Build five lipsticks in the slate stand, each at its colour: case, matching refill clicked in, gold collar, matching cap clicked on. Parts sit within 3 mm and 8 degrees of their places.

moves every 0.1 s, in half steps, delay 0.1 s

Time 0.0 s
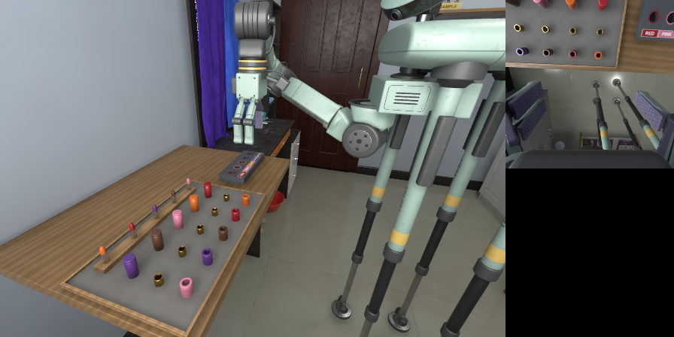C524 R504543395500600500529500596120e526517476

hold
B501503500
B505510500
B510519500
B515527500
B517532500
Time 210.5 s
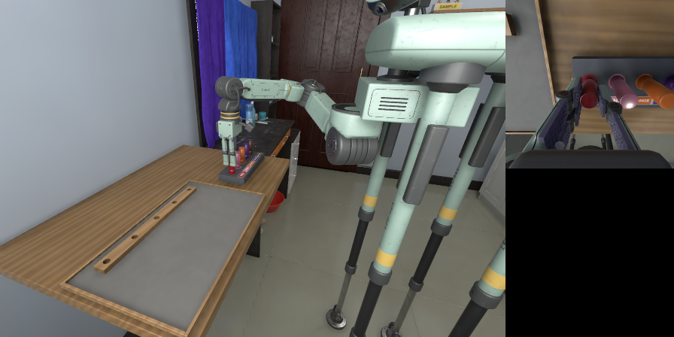C524 R486582447500600500533500594028e561532496

hold
hold
hold
hold
R500488500
R500472500
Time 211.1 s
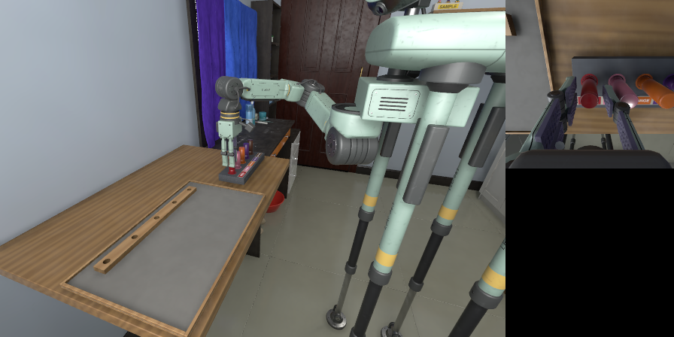C524 R486582447500600500533500594038e561532496

R500452500
R502434498
R512420495
R524416491
R539430488e527464489
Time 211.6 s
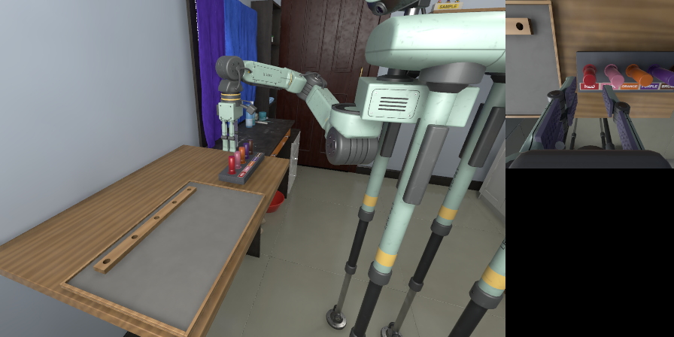C524 R488563446499600500533500594038e563524493

R547452484e532474494
R541470486e526486497
R528482491e518492497
R514494495e508496498
R504498498
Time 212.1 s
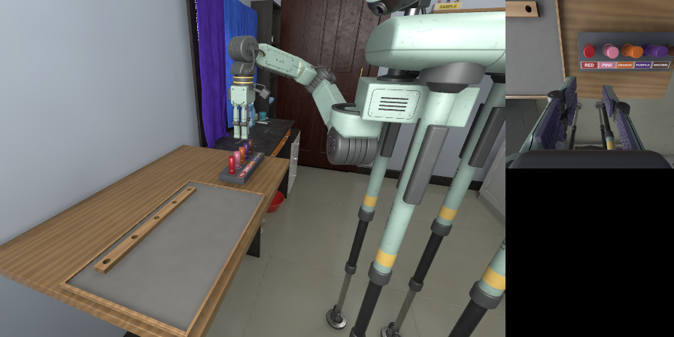C524 R497555443499600500533500594038e569519492

hold
hold
hold
hold
hold
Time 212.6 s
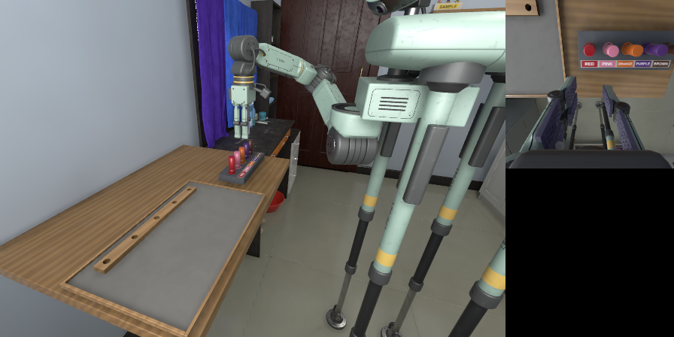C524 R497555443500600500533500594038e569519492

hold
hold
hold
hold
hold
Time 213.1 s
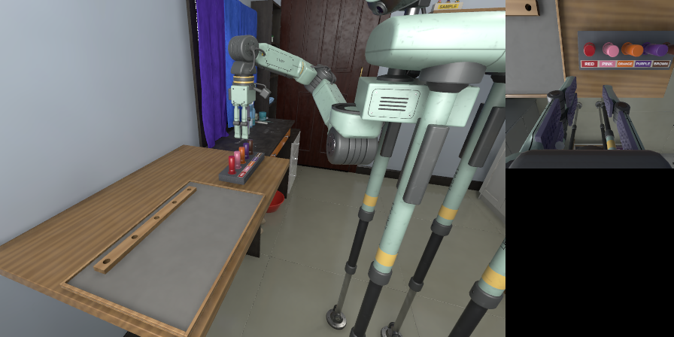C524 R497555443500600500533500594038e569519492

done
